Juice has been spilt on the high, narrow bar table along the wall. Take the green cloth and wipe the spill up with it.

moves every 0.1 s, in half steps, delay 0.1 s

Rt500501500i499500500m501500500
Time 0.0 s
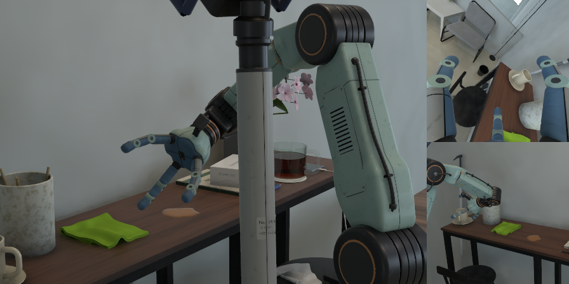C511 R469582566442541429419485557142t500418647i571541647m429541647e549513548

R496500508501502497500t500512500i490494500m510494500
R489502518504506494500
R477504537509512489500t500510499i491495499m509495499
R463506559515518482500t500507499i491495499m509495499
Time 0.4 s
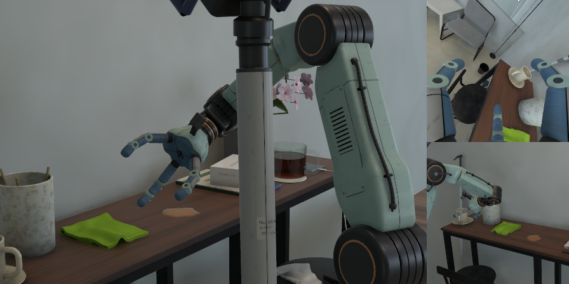C511 R467583571441546433421486560123t500430647i560535647m440535647e548514549

R454508572518522479500t500506500i490495500m510495500
R452508577520524479500t500505500i490494500m510494500
R452508577520524479500t500506500i489494500m511494500
R451508575518526479500t500507500i490494500m510494500
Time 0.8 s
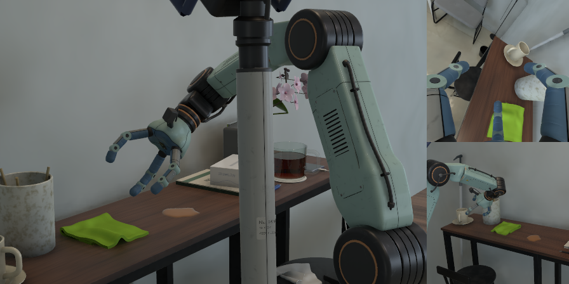C511 R456585588441564451430490571100t500438646i548528647m452528647e544516553

R451510575518526479500t500508500i490494500m510494500
R452512577520524477500t500509500i491495500m509495500
R451518575520524477500t500509500i496497500m504497500
R454526572520526479500t500509500i496498500m504498500
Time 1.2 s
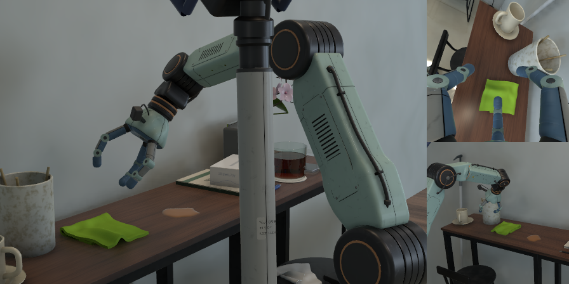C511 R446589605447580471442490581076t500449646i538522647m462522647e536522558

R457538567520526479500i499500500m501500500
R459550562520524479500t500506499i490494498m510494498
R463562554520524479500t500505500i499499500m501499500
R466572545522524476500t500507499i492495498m508495498
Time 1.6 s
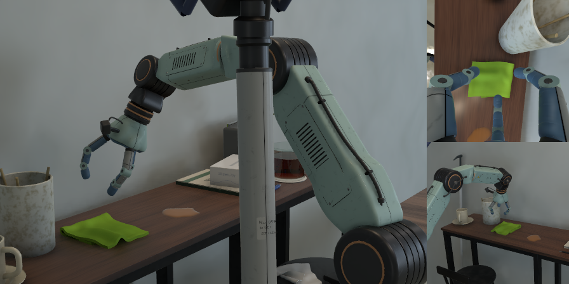C511 R437600619458590492455487588062t500457646i532519646m468519646e525530563

R474572536517520482500t500502501i504502501m496502501
R483568525509510491500
R490556516505504496500i505503501m495503501
R495538510
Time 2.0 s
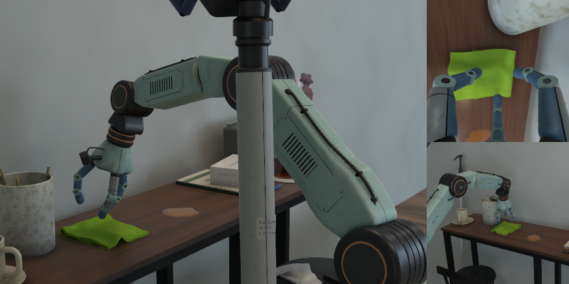C511 R433614625466594503462483591066t500459647i535520647m465520647e518537566

R497520503
hold
hold
hold
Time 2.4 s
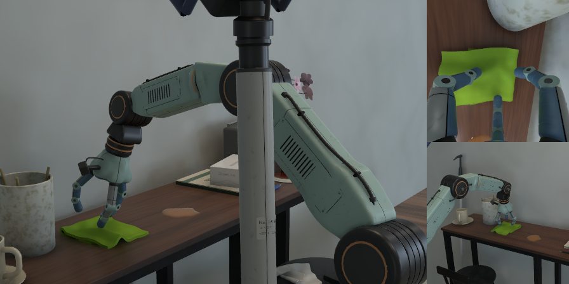C511 R433617626466594504462483591067t500459647i536521647m464521647e518538567

R500506500
R500514500
R500518500
R501518502
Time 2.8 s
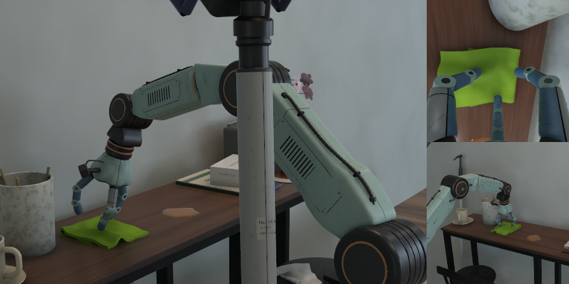C511 R433619625466594504462483591067t500459647i536521647m464521647e517538567

R500516500
R500514500
R500512500
R500510500
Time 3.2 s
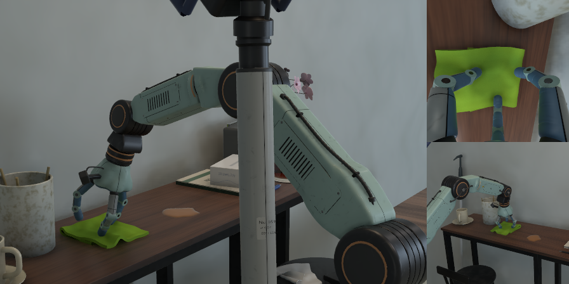C511 R433622626466594504462483591067t500459647i536521647m464521647e517539568

R500512500
Rt500499500
hold
R498510501t500501500i499499500m500498500
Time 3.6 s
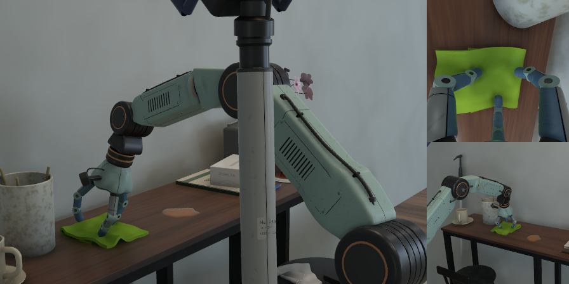C511 R433622625466594504462483591066t500460646i536521647m465521646e517539568

R500510500t500503499i495497499m504497499
Rt500510498i487493497m511492497
R503510501t500517496i478487493m521487494
R503510501t500523493i472484488m527483489
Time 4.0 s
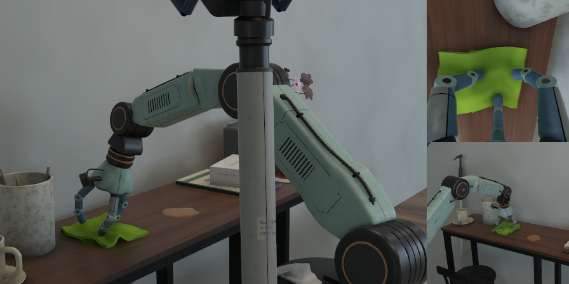C511 R433623625466594503462483591041t500471644i524514644m476515643e517539568

R503506501t500520493i477487489m523486489
R502506499t500512497i488493495m512492495
R504506499t500506500i495497500m506497499
R504508501t500503501i499500502m502499501
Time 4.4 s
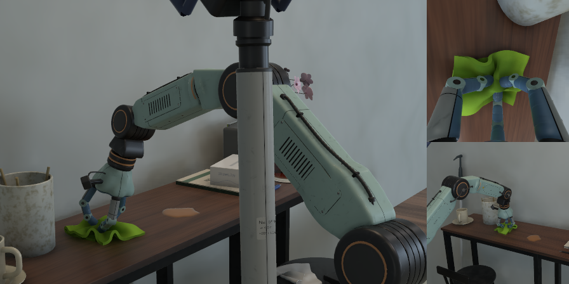C511 R434624625466594504462483591011t500484642i511506639m489506640e517539568

R504512501t500505500i495497500m505497500
Rt500504500i496498500m504497500
R503510501m503497501
R504512501t500503501i496498500
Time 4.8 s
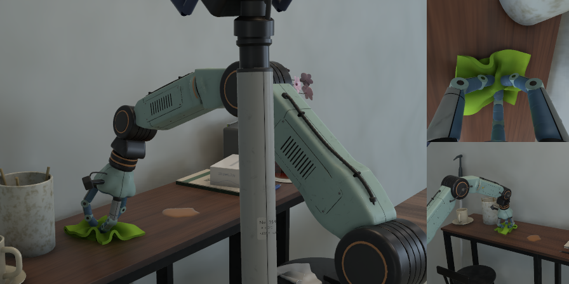C511 R435624625466594504462482591011t500486643i512507642m490508642e518538568

Rt500508497i489493495m509493495
R504514501t500513494i482489489m516489490
R505514503t500515492i479487486m519487487
R506512500t500515492i479487486m519487487
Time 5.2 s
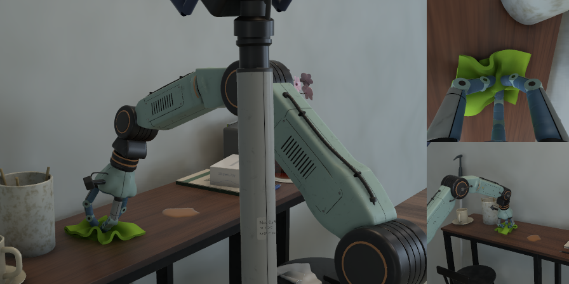C511 R435625625465594504462482591008t500488643i511507643m491508642e518538567

Rt500515492
R504512501t500515492i479487485m519486486
R504512501
R504512501
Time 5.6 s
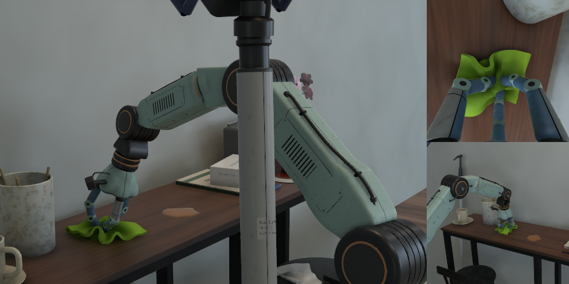C511 R436625625465594504462482591008t500489643i511507643m491508642e519537567

R504512501
hold
hold
hold
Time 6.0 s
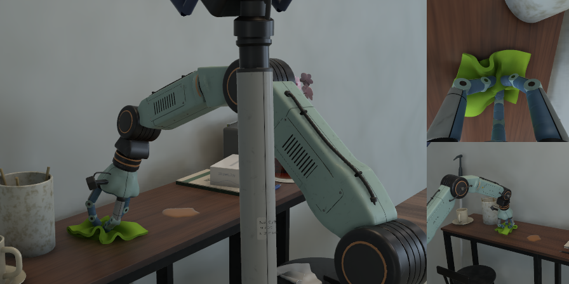C511 R437625625465594504462482591008t500489643i511507643m491508642e519537567

R503500503499502498500
R506482506499504498500
R515452512500506500500t500516491
R524424522500510500500
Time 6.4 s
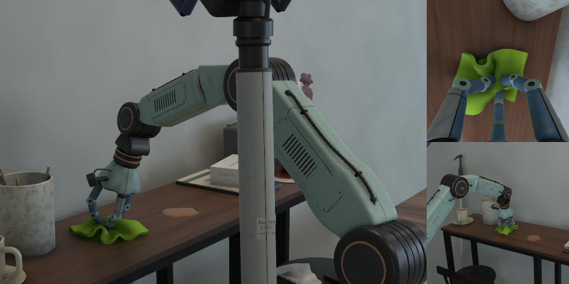C511 R438620627466594505464483592008t500488643i510507643m491508643e521535566

R539424534500512500500
R551440544500512500500
R560462554497512499500
R566478560500512500500m519486485
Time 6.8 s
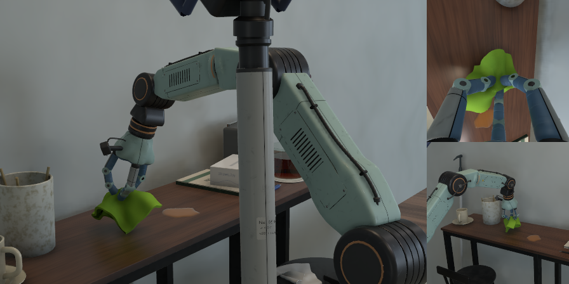C511 R448606636467594507473483595008t500488643i511506643m491508643e527532567

R570492563500512500500
R570500563500510500500
R568510564499510498500
R566520560499512498500
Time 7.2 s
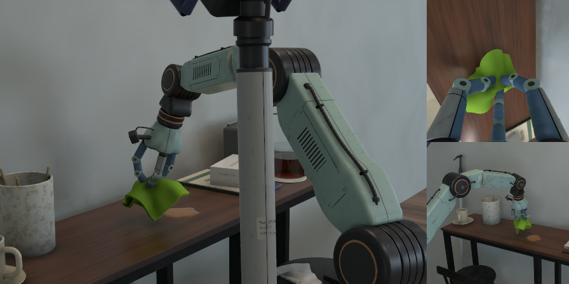C511 R463606650467594509481484597008t500488643i511506643m492508643e532534573

R563538555500512500500
R554554547502512499500
R539564535502512499500
R522562522500510500500
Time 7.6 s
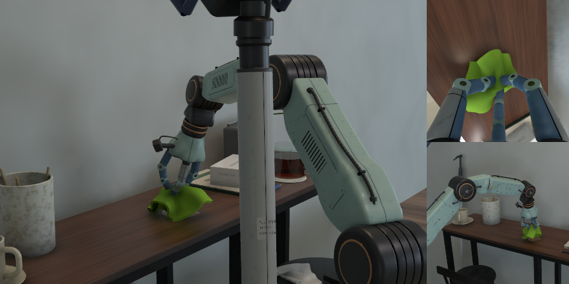C511 R475616661468594512489483598008t500488643i511506643m492508643e535537578

R512548511
R506528504502504499500
R503514501
hold
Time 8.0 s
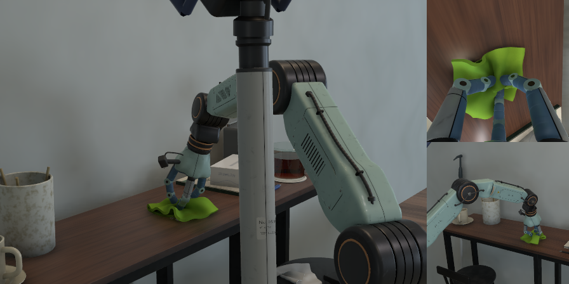C511 R477624662469594514493483598008t500488643i511506643m492508643e536539580

hold
R500502500
R499504498
R499510496
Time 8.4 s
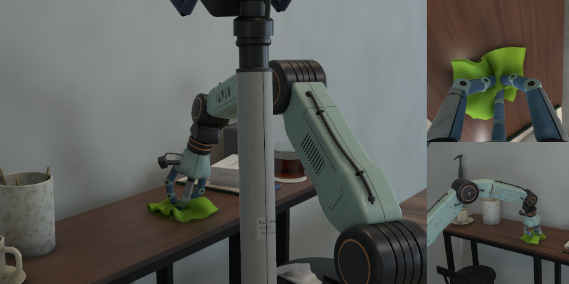C511 R477624662469594514493483598008t500489643i511506643m492508643e535539580

R498510494
R498506488
R506506485
R515506487
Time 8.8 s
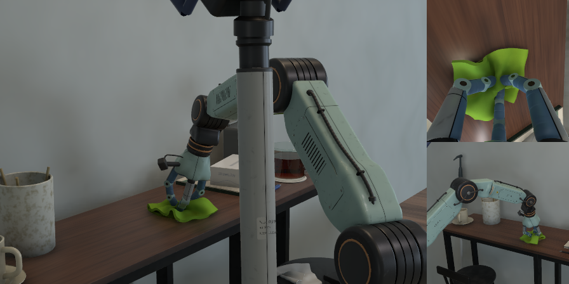C511 R477624661469594514493483598008t500489643i511506643m492509643e536537578

R523506494i478487484
R530506507
R527506523
R515506537
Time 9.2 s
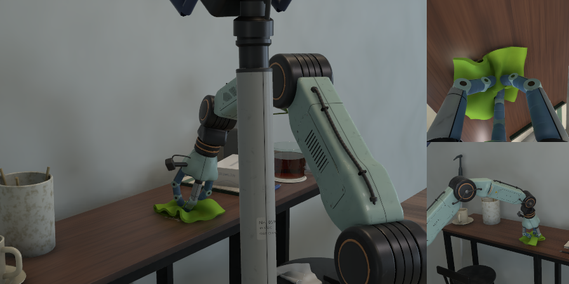C511 R483624662469594514493483598008t500489643i511506643m492508643e538537579

R496506544
R478506543
R463508533
R451508518
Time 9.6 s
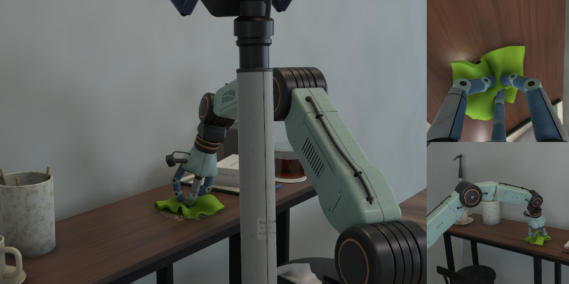C511 R479624670469594514493483598008t500489643i511506643m492508643e535545585

R446506503
R446506490
R454508477
R464508461
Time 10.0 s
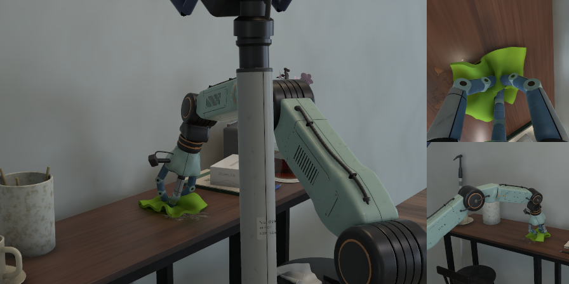C511 R469624668469594514493483598008t500489643i511506643m492509643e530549585

R480506452
R495506447
R513506451
R527506455
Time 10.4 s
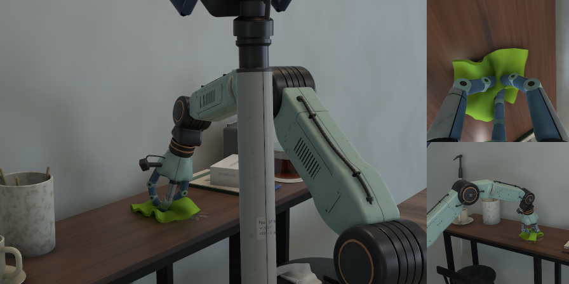C511 R468624658469594515493482598008t500489643i511506643m492509643e531540578

R539506464
R546506474
R551506487
R552506499
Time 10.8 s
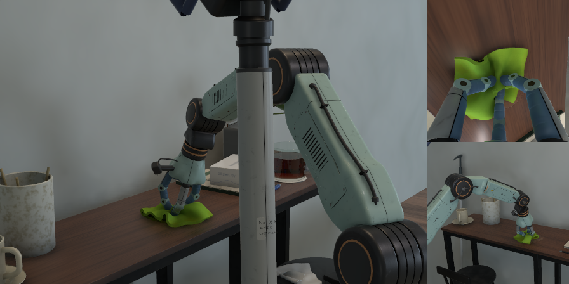C511 R477624653469594515493482598008t500489643i511506643m492509643e537532573

R552506512
R548506524
R539506535
R526506546
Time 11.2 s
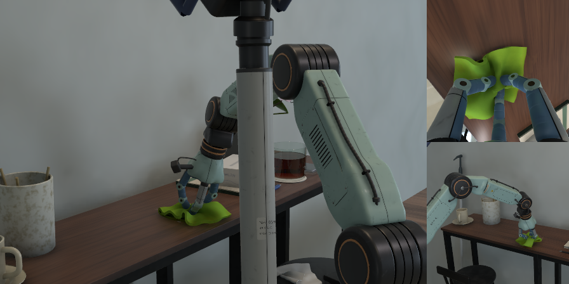C511 R487624657469594514493483598008t500489643i511506643m492508643e541532575

R511506551
R494506552
R480508549
R468508544
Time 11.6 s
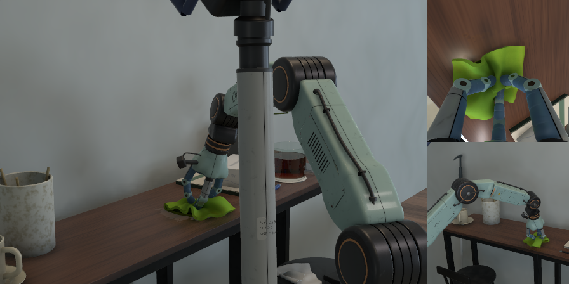C511 R486624668469594514493483598008t500489643i511506643m492508643e539540582

R458506533
R450508521
R446508508
R444506497
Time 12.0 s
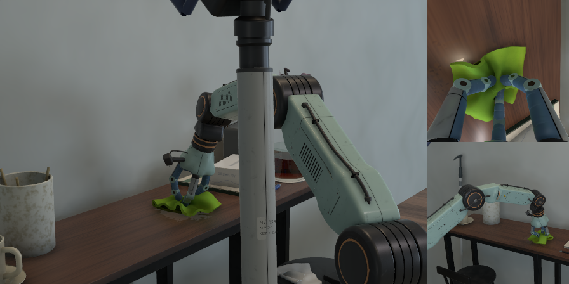C511 R477624672469594514493483598008t500489643i511506643m492508643e534549587

R445508487
R452508476
R463508464
R476506453
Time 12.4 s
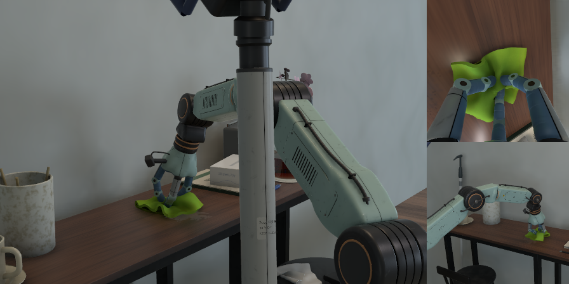C511 R467624667469594514493483598008t500489643i511506643m492509643e529548584

R491508448
R508506447
R517506456
R516506472
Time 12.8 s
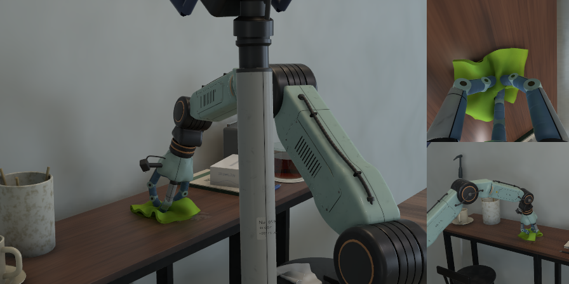C511 R468624657469594515493482598008t500489643i511506643m492509643e532539578

R510506486
R504506494
hold
hold
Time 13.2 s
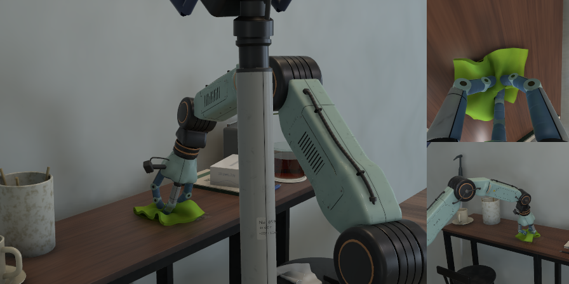C511 R469624655469594514493483598008t500489643i511506643m492509643e533537576

hold
R497492497498498501500
R494474496498496501500
R488446489500492500500
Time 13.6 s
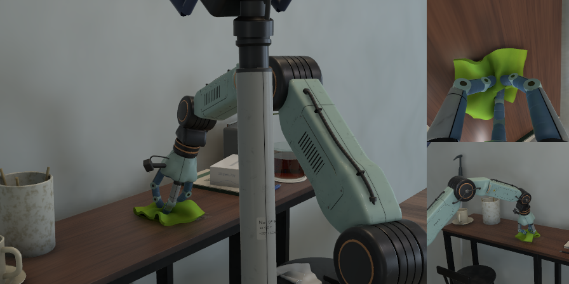C511 R469622655469594513491483598008t500489643i511506643m492508643e533537576

R479422480500488500500
R463420466500486500500
R451438455499486498500
R437460445499486498500
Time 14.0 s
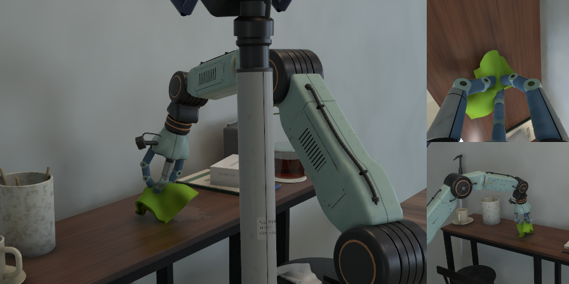C511 R461606648468594510482483597008t500489643i511506643m492508643e531533571

R431480439500488500500m519486485
R430500437499488503500
R430514437498486501500
R435536444500486500500
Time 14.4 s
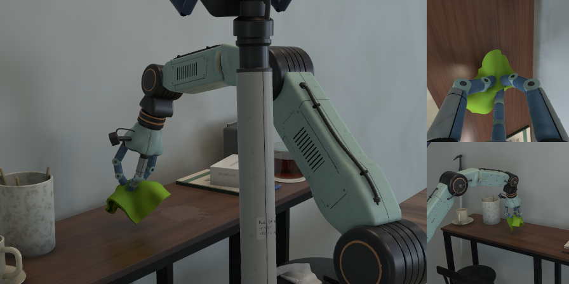C511 R446605634467594507472484595008t500488643i511506643m492508643e525532567

R444554453500486500500
R461564465498488501500
R478564478499490503500
R487550487501492502500
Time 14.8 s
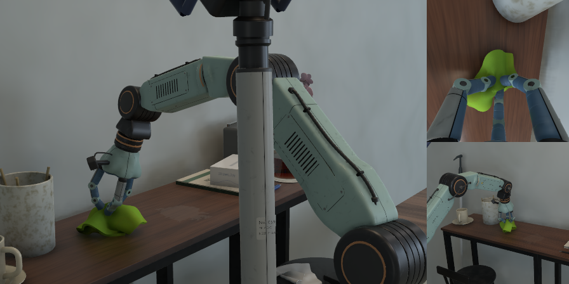C511 R437618626466594503464484592007t500488643i510506643m491508643e520535566

R494530496
R497514499500498500500
hold
hold
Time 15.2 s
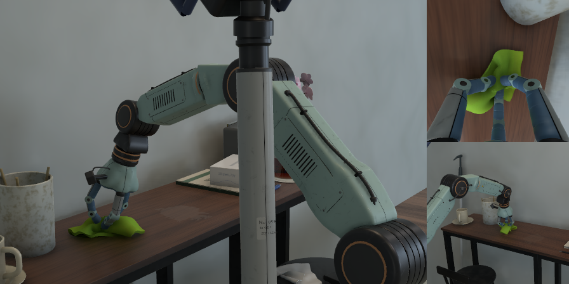C511 R436622625466594503462484591007t500488643i510506643m491508643e519537567

R500500500t500516491i479487485m519486486
R500498500t500510495i486491491m513490492
R500496500t500490501i506503500m492502501
R500492500t500489503i509505503m489504503
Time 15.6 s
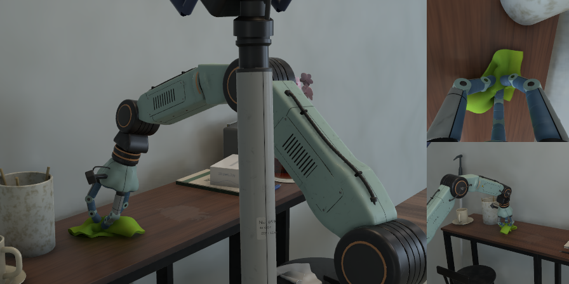C511 R436621625466594503462484591011t500486644i511507644m490508643e519536567

R500484500t500477502i521512503m477511503
R502470499t500474501i524514502m471515502
R505444496t500483501i517510501m482510501
R511422490499500498500t500494500i508504500m493504500
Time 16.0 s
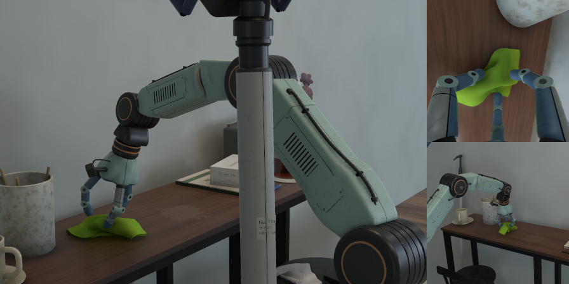C511 R437614625466594503462484591066t500459646i534520646m464521647e521534565

R521416480i502501500
R531422473499500498500m501499500
R541428465
R546438460499500498500
